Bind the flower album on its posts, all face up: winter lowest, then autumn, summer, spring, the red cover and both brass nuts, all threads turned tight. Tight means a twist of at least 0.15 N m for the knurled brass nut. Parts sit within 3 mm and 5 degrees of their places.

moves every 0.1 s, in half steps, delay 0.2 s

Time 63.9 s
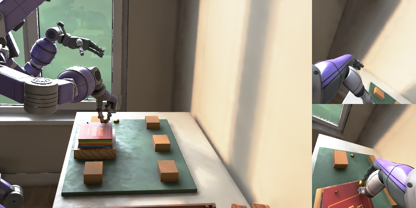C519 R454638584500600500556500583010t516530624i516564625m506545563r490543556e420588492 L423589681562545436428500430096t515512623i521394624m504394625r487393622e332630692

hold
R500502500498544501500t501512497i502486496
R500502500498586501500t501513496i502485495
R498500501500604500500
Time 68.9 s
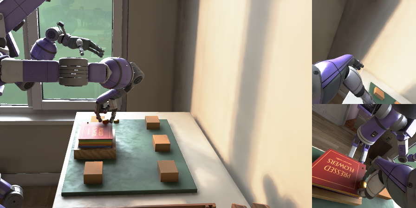C519 R454639585500600501400500501017t516525625i515569626m507545573r490540566e435578532 L423589681562545436428500430096t515512623i521394624m504394625r487393622e332630692

R500498500499394498500e493450548
R499500498497394499500m499500501
R502498499499392498500
R500502500500392500500e494468496
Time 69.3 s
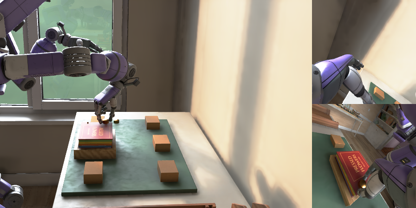C519 R454639585500600501430500429016t516525625i515569626m507544574r490540566e435571545 L423589681562545436428499430096t515512623i521394624m504394625r487393622e332630692

R500498500500392500500
R500500500500392500500
R500500500500394500500
R500500500500392500500
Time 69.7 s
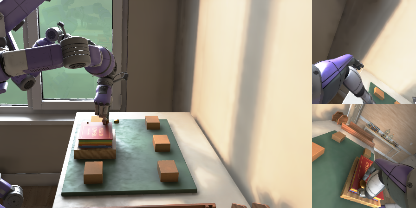C519 R454639585500600500504500400017t516525625i515569626m506544574r490540566e433564545 L423589681562545436428499430096t515512623i521394624m504394625r487393622e332630692

R500500500500394500500
R500500500500396500500
R500500500500396500500
R498500501502394499500
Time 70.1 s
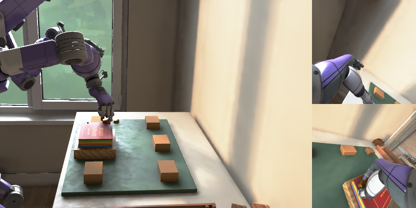C519 R454639585500600500575500434017t516525625i515569626m506544574r490540566e432559534 L423589681562545436428500430096t515512623i521394624m504394625r487393622e332630692

R497500499500392500500e475522385
R499500498500392500500
R502502499501396502500
R502500499503404501500
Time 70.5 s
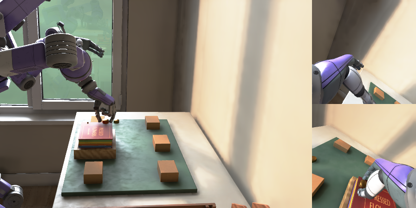C519 R453639585500600499600500507017t516525625i515569626m506544574r490540566e428560513 L423589681562545436428500430096t515512623i521394624m504394625r487393622e332630692

R502500499503416501500
R504500499502430499500
R506498500502462499500
hold
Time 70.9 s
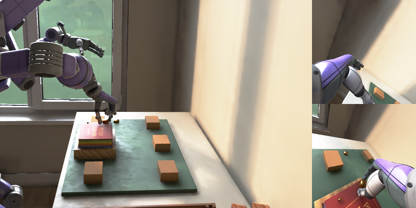C519 R453639585500600499570501572017t516525625i515569626m506544574r490540566e422563499 L423589681562545436428500430096t515512623i521394624m504394625r487393622e332630692

hold
Rt500501500i500498500
hold
Rt500507498i501492498m500500499r500500499
Rt500503500i500496500m501500500r499500500
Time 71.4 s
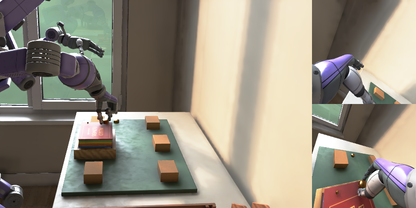C519 R454639585500600500557500582016t516525625i515569626m506544574r490540566e421562498 L423589681562545436428500430096t515512623i521394624m504394625r487393622e332630692

Rt500505499i500495499r499500500
Rt500512497i501489497m500500498r500501498
Rt502519494i503481493m500500497r501500497
Rt501519494
Rt501520494i503481494m500500497r500500497
R497500499498524501500m500500497r500500497e503520497
R497500499498558501500m500500497e511544500
